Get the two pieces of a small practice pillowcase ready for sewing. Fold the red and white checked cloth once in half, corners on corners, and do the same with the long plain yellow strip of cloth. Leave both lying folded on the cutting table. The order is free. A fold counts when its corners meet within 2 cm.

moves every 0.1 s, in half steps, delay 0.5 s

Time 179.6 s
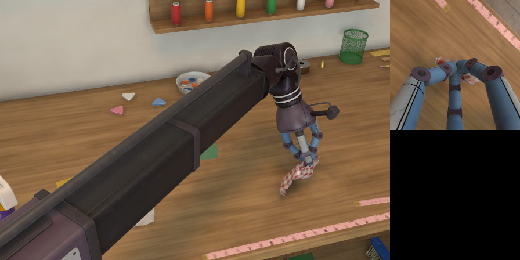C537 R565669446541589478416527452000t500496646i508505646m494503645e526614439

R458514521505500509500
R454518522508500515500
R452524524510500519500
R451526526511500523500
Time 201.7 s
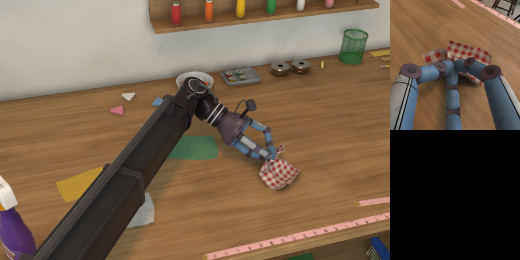C537 R547684465580547462441544432000t500490643i508502645m494498644e489655465

hold
Ri499500500
Rm501500500
hold
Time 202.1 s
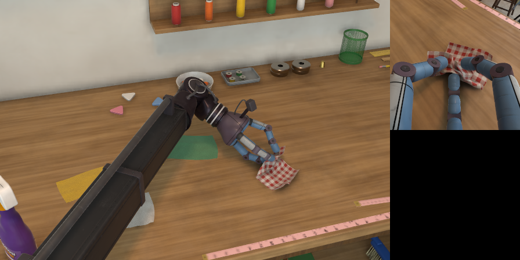C537 R547684465580547462441544432026t500478646i518510646m482509646e489655465

hold
R500498500
R500490500e500488500
R500478500e500476500
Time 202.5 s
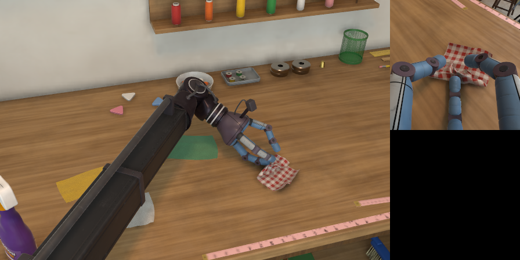C537 R547684465580547462441544432031t500477647i520512647m480512647e489655465

R500462500e500462500
R500450500e498454500
R500440500e498450500
R500436500e496448502
R500438500e498448500
R500442500e498448500
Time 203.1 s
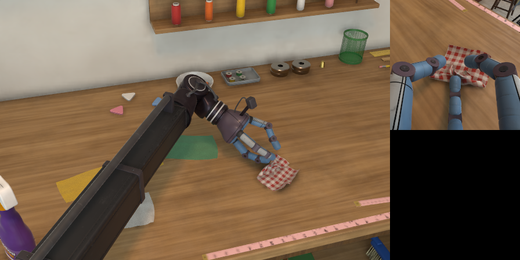C537 R547682465579547462441544432031t500477647i520512647m480512647e489653465

R500442500e500450500
R500444500e500448500
R500442500e500448500
R500442500e500448500
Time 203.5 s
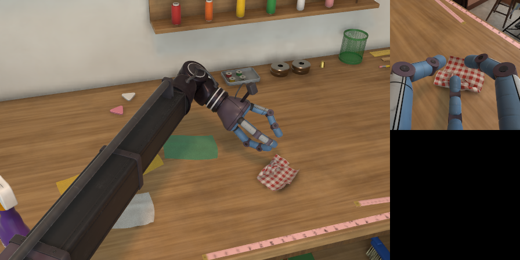C537 R547671465580546462442544432031t500477647i520512647m480512647e489644465

R500442500e500448500
R500444500e500448500
R500444500e500448500
R500444500e500448500
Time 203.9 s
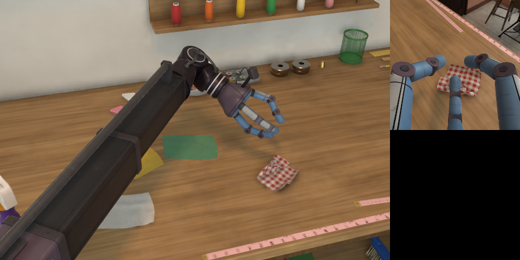C537 R547661465580546461442545432031t500477647i520512647m480512647e489634465

R500448500e502448500
R500458500e504450498
R500472500e504468498
hold
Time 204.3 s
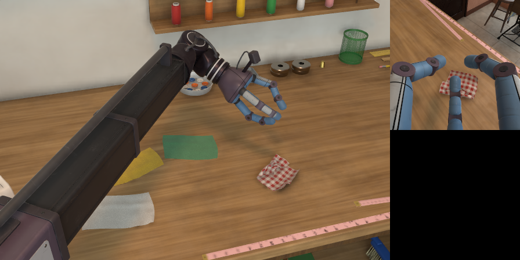C537 R547651465580546461442545432031t500477647i520512647m480512647e489624465

hold
R500502500
hold
hold
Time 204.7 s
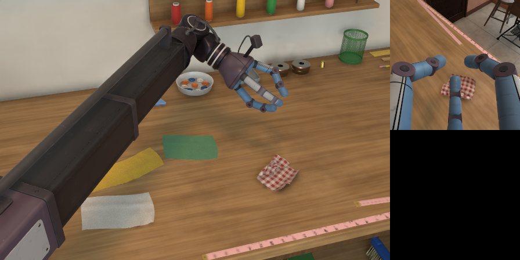C537 R547642465579547462441544432031t500477647i520512647m480512647e489614465

R502510498508504503500t500505500i496497500m504497500
R504522498519508506500t500505498i494496498m506496498
R507538495531516510500t500515494i482489491m518490491
R509548493540520513500t500502499i498498499m502499499
R509552491544524515500t500508497i491495495m509495495
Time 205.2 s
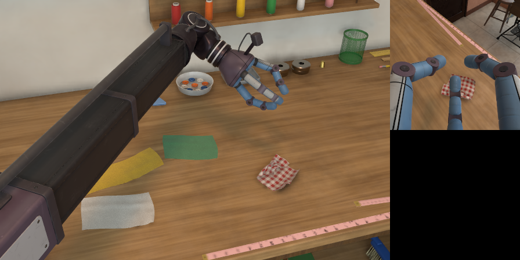C537 R547642465579547462441544432031t500477647i520512647m480512647e489612465

R509552491544526517500t500494503i507504504m493504504
R509550491542530517500
R511548493541530519500t500494503m493504504
R511546493539532520500
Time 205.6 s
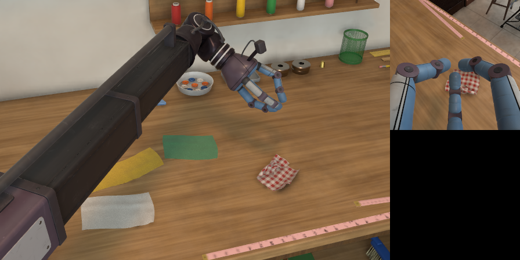C537 R548647464575556464435550443006t500487643i509505642m491505642e491612464

R511542491539534520500
R509538491537536520500
R511536491535536520500
R511532493533536522500
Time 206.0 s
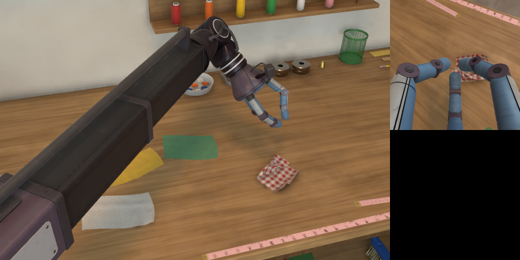C537 R549657463563572470422556471016t500483646i514508645m486508645e499612459

R511530493531538523500
R509526493529538523500
R511524491527540523500
R511520491525540525500
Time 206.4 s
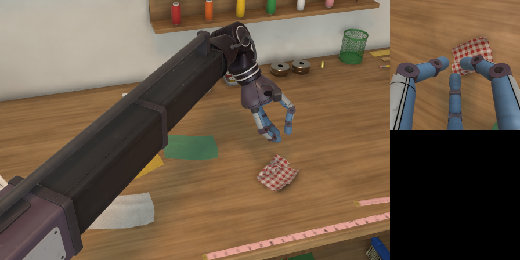C537 R550665461547585477413549503019t500482647i515509646m485509646e508612454

R511516491523542527500
R511512491521542528500
R511508491519540526500
R509504493515534522500
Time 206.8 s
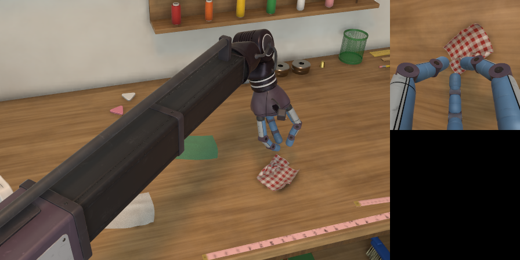C537 R552670460530594485412533533019t500482647i515509646m485509646e519612449

R507502495510526519500
R504500498505514511500
R502500498
hold
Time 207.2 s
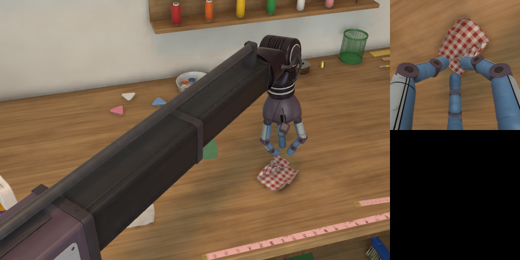C537 R553673458511599495421512560019t500482647i515509646m485509646e530612442

hold
hold
R502500498500488500500t500494500i505503500m495503500
R504500496498474500500i506503500m494503500
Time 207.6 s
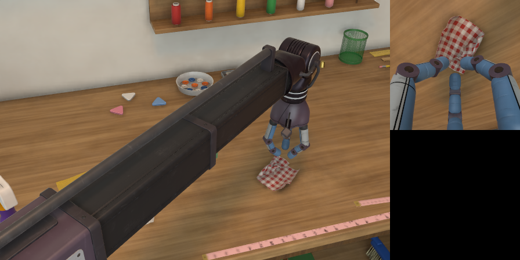C537 R554674458500600500430500571019t500482647i515509646m485509646e538612438

R507500491498454500500
R511500489498442498500
R512500486500434498500
R511500487500432498500
R511500487498432498500
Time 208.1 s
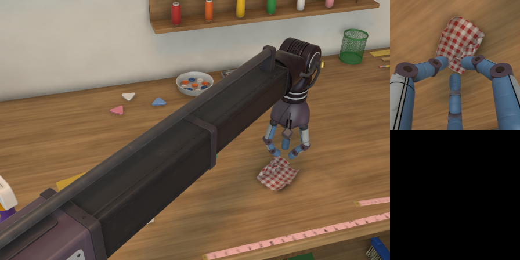C537 R554674457500600500427500568025t500479647i517510646m483510646e538612438

R511500487498432498500
R512500486496432500500
R512500486498434500500
R511500489498444500500
